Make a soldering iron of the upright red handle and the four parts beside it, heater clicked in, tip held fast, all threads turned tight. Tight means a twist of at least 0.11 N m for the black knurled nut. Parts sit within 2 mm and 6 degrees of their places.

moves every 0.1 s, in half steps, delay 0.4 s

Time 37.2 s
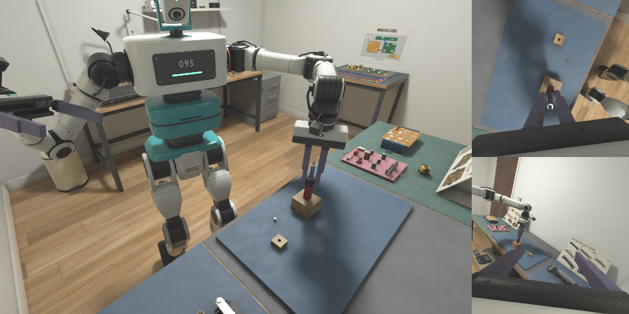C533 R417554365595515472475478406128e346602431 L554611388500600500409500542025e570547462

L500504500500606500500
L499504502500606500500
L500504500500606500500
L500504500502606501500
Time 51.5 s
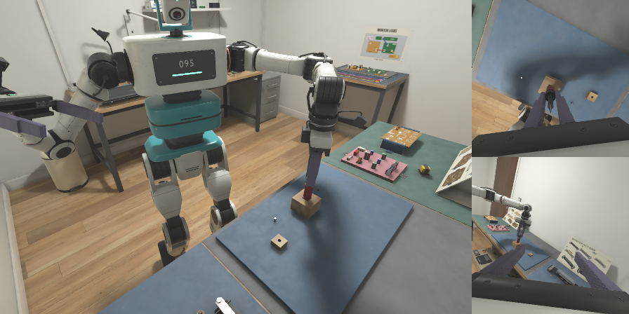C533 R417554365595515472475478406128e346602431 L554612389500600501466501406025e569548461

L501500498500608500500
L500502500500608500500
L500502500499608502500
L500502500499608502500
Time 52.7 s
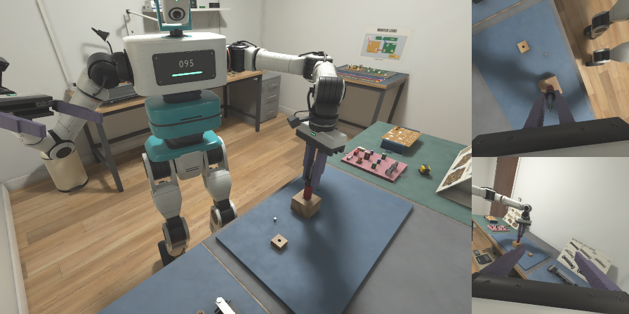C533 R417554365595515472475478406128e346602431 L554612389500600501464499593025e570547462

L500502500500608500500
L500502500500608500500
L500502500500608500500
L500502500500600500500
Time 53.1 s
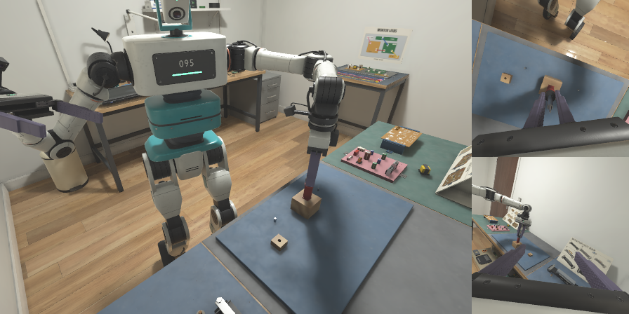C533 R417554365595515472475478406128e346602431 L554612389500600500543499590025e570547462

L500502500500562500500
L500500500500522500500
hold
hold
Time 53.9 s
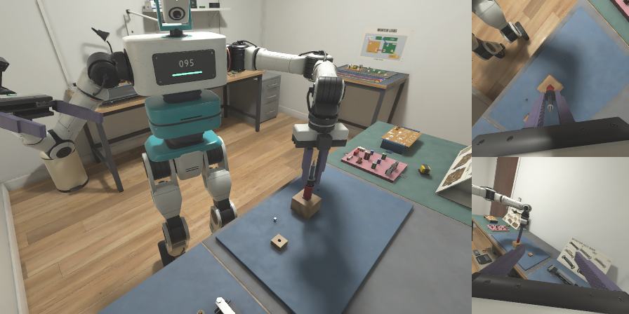C533 R417554365595515472475478406128e346602431 L554612389500600500600500504025e570547462

L500500500500492500500
L500500500500456500500
L500500500500416500500
L500500500500396500500
L500500500500392500500e501494503
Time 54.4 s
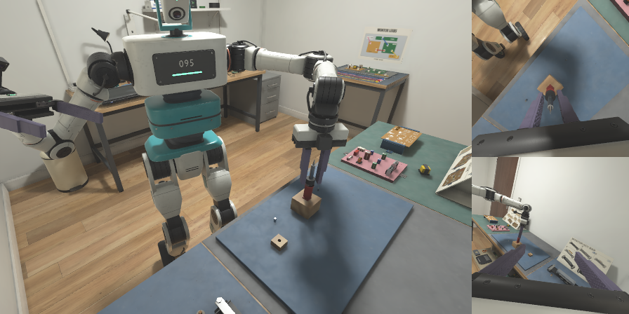C533 R417554365595515472475478406128e346602431 L554612389500600500600500505035e570547462

L500500500500392500500
L500500500500392500500
L500500500500392500500
L500500500500392500500
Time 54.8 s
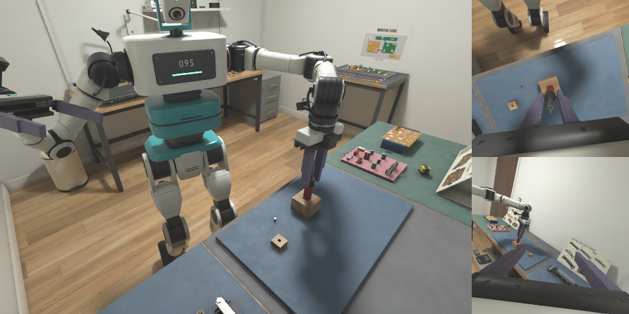C533 R417554365595515472475478406128e346602431 L554612389500600500578500562035e570547462

L500500500500392500500
L500500500500392500500
L500500500500394500500
L500500500500394500500
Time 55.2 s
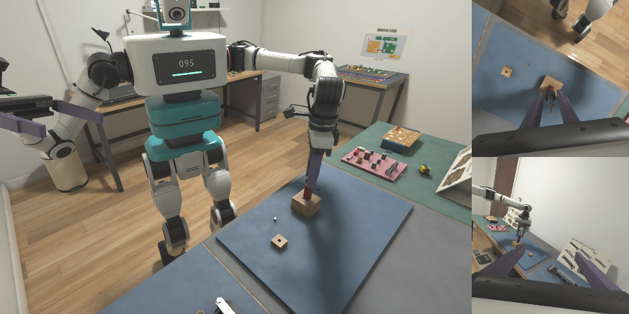C533 R417554365595515472475478406128e346602431 L554612389500600500509500600035e570546462

L500500500498392499500
L500500500499392497500
L500500500500392500500
L499500497500392500500e499496497
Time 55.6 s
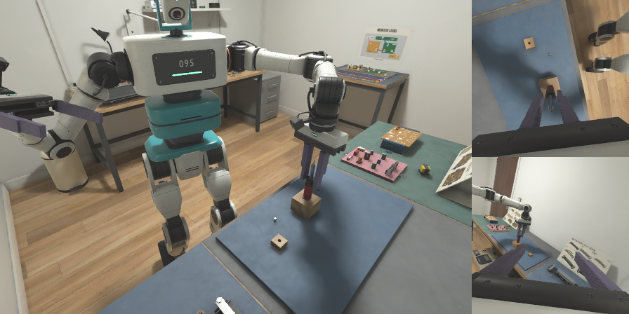C533 R417554365595515472475478406128e346602431 L554612389500600501434499576035e570547462

L500500500500392500500
L500500500500394500500
L500500500500392500500
L500500500500392500500
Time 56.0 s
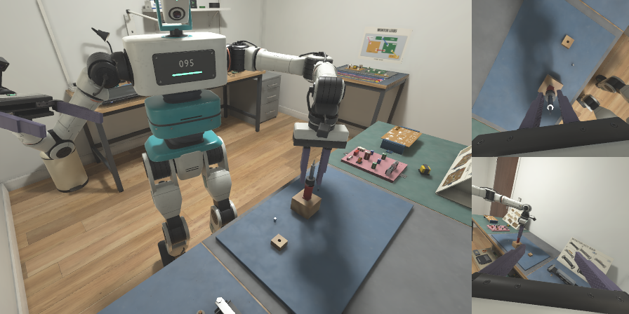C533 R417554365595515472475478406128e346602431 L554612389500600500400500504035e570548462

L500500500500392500500
L500500500501392498500
L500500500501392498500
L500500500500394500500
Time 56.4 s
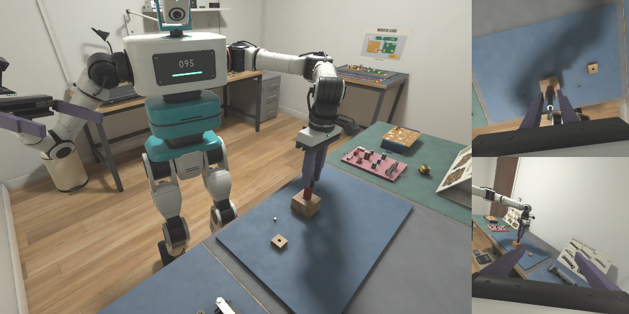C533 R417554365595515472475478406128e346602431 L554612389500600500421500438035e570547462

L500500500500394500500
L500500500500392500500e500496500
L500500500500392500500
L500500500500400500500
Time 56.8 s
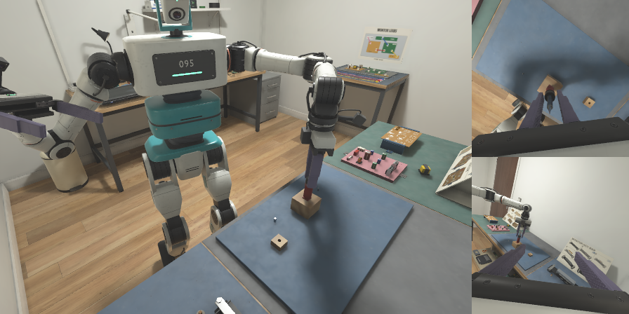C533 R417554365595515472475478406128e346602431 L554612388500600500501500400035e570548462

L499502502500438500500
L500500500500478500500
hold
L500500500500500500465
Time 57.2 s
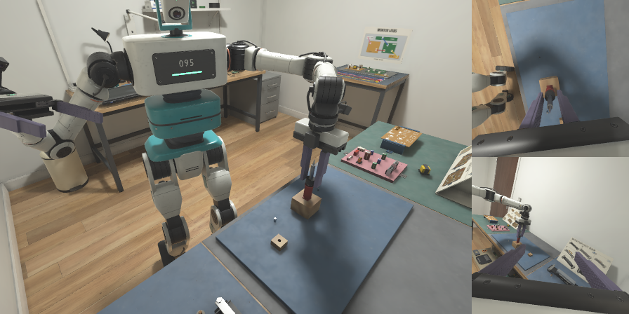C533 R417554365595515472475478406128e346602431 L554612388500600500572500431035e570548462

hold
hold
hold
L500500500500508500500
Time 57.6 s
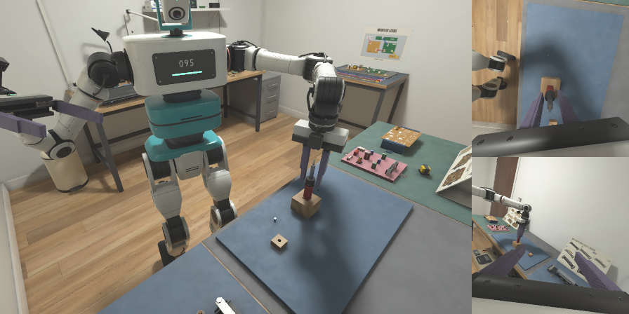C533 R417554365595515472475478406128e346602431 L554612388500600500584500445035e570548462

L500500500500544500500
L500500500500586500500
L500500500500604500500
L500500500500606500500
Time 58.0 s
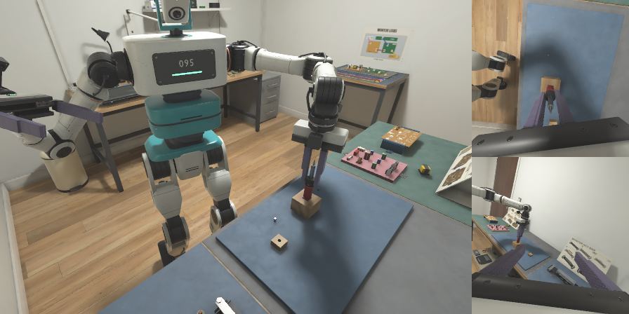C533 R417554365595515472475478406128e346602431 L554612389500600500583500445025e570548462

L500500500500608500500
L500500500500608500500
L501500498500608500500
L501500498500608500500
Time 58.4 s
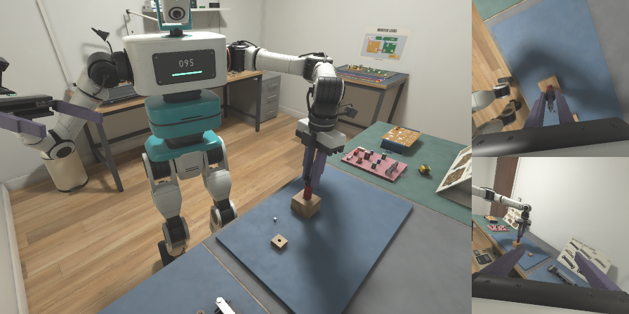C533 R417554365595515472475478406128e346602431 L554612389500600500545500411025e570548462

L500500500500608500500
L500500500500608500500
L500500500500608500500
L501500498500608500500
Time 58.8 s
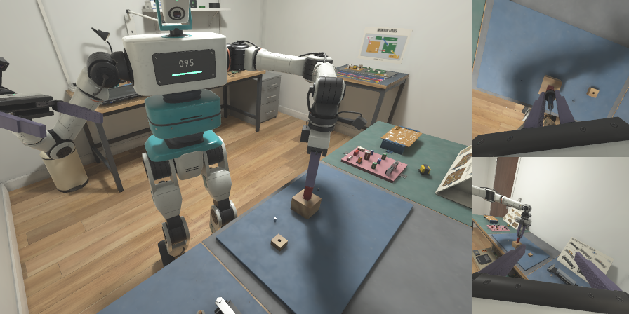C533 R417554365595515472475478406128e346602431 L554612389500600500457500410025e570548462

L501500498500608500500
L501500498498608499500
L500500500498608499500e502492501
L500500500500608500500
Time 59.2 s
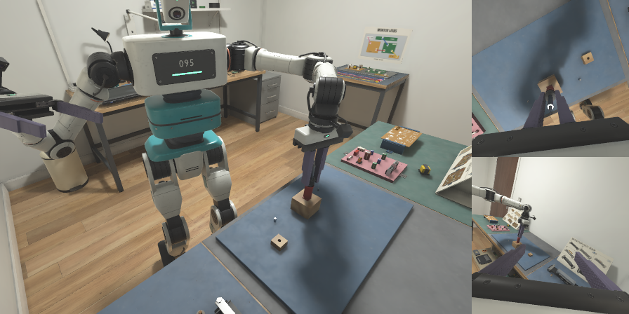C533 R417554365595515472475478406128e346602431 L554612389500600501405500469025e570548462

L501500498500608500500
L501500498500608500500
L500500500499608502500
L500500500499608502500
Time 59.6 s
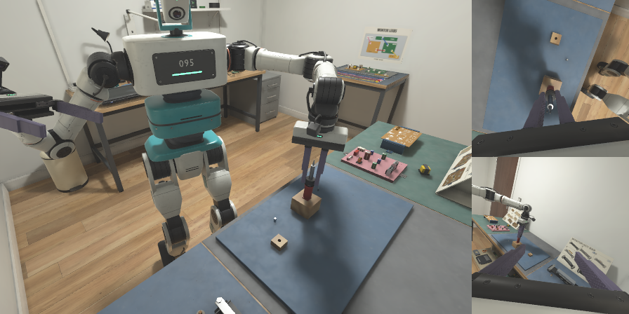C533 R417554365595515472475478406128e346602431 L554612389500600500412500548025e570547462

L500500500500608500500
L500500500500608500500
L500500500500608500500
L500500500500606500500
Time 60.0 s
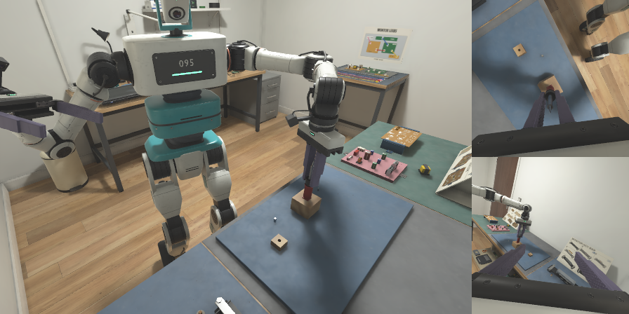C533 R417554365595515472475478406128e346602431 L554612389500600501474499597025e570547462

L500500500500606500500
L500500500500608500500
L500500500500608500500
L500500500499600502500
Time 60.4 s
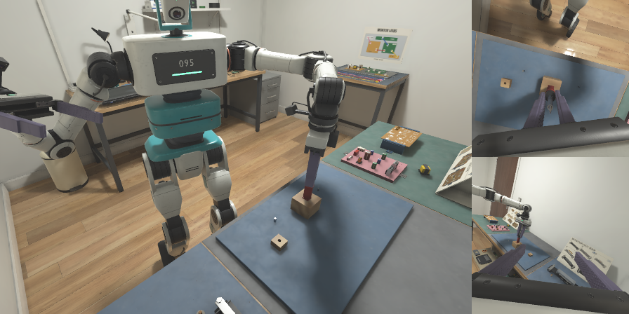C533 R417554365595515472475478406128e346602431 L554612389500600501552499585025e570547462

L500500500500564500500
hold
L500500500500504500500
hold
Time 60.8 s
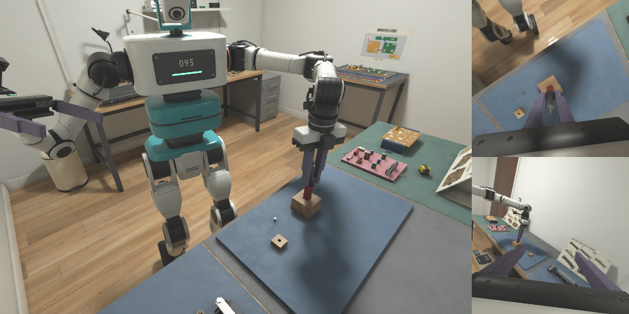C533 R417554365595515472475478406128e346602431 L554612389500600500597500522025e570547462

hold
L500500500500498500510
L500500500500500500509
L500500500500500500500
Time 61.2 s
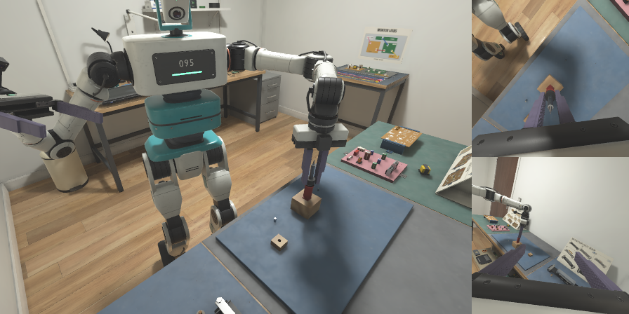C533 R417554365595515472475478406128e346602431 L554612389500600500600500503025e570547462

hold
L500500500500492500500
L500500500500454500500
L500500500500412500500e501494503
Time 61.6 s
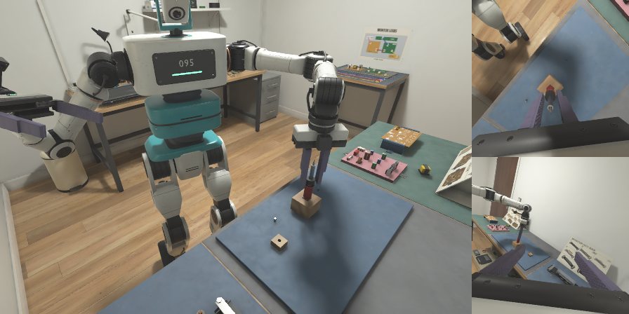C533 R417554365595515472475478406128e346602431 L554612389500600500600500503035e570547462

L500500500500394500500
L500500500500390500500
L498500499500390500500
L500500500500390500500
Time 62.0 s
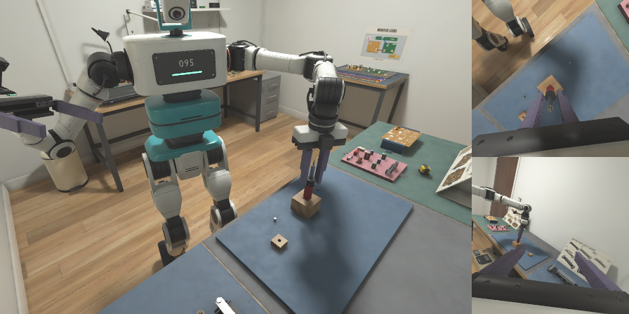C533 R417554365595515472475478406128e346602431 L554612389500600500596500527034e570547462

L500500500500390500500
L500500500500390500500
L500500500500390500500
L500500500500390500500
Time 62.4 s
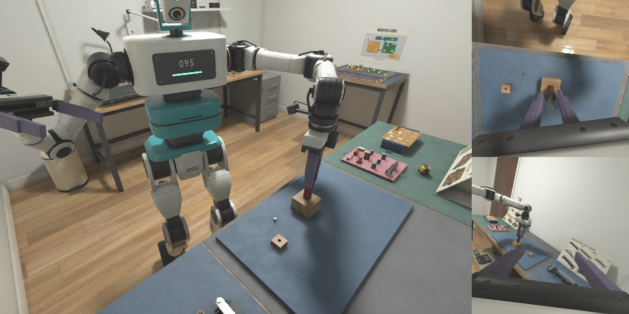C533 R417554365595515472475478406128e346602431 L554612388500600500546500589034e570546462

L500500500498390499500
L500500500498388499500
L500500500500388500500
L500500500500390500500e499492496
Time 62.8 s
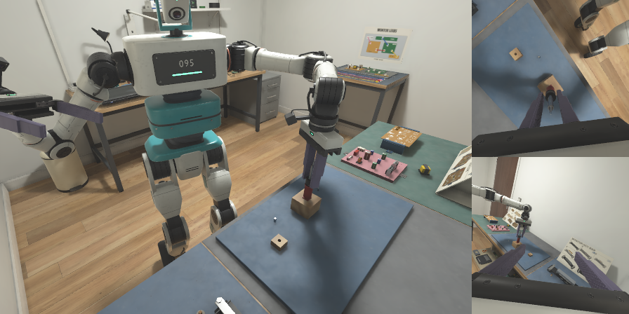C533 R417554365595515472475478406128e346602431 L554612389500600501465499594034e570547462

L500500500500390500500
L500498500500390500500
L500500500500390500500
L500502500500390500500
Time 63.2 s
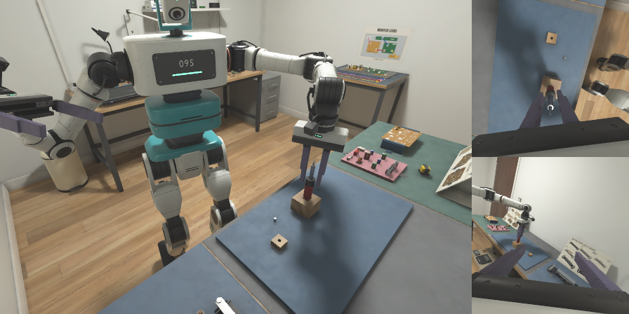C533 R417554365595515472475478406128e346602431 L554612389500600500407500537034e570548462

L500502500500390500500
L500500500501390498500
L500500500501390498500
L500500500500390500500
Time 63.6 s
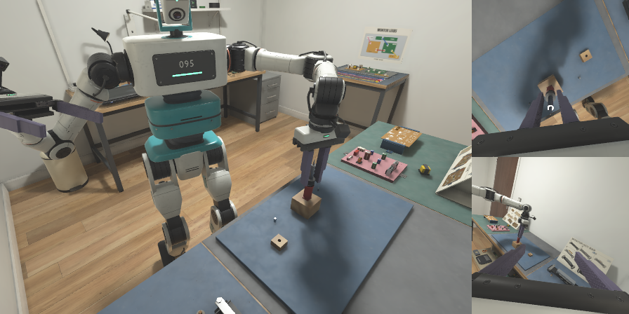C533 R417554365595515472475478406128e346602431 L554612388500600500410500457034e570547462

L500500500500390500500
L500498500500396500500
L500500500500436500500
L500500500500478500500
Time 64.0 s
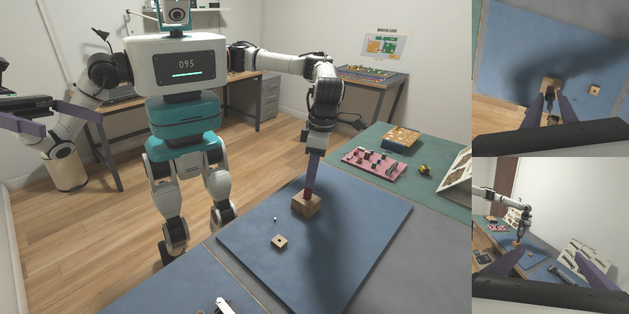C533 R417554365595515472475478406128e346602431 L554612388500600500461500408034e570547462

L500500500500496500500
L500500500500500500466
hold
hold
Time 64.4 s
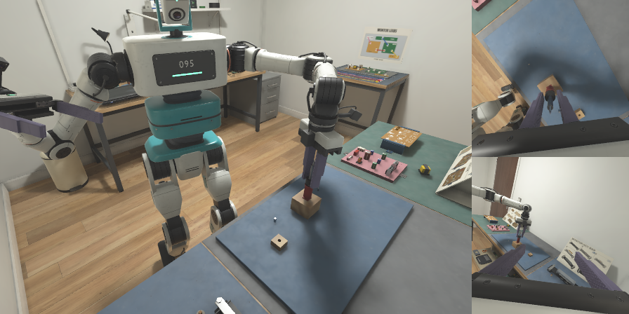C533 R417554365595515472475478406128e346602431 L554612389500600500529500404034e570548462

hold
hold
hold
L500500500500506500500
L500500500500542500500
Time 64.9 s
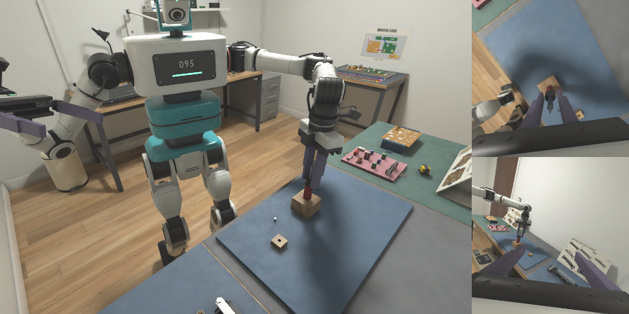C533 R417554365595515472475478406128e346602431 L554612389500600500530500405027e570548462

L500500500500580500500
L500500500500598500500
L500500500500602500500
L500500500500602500500
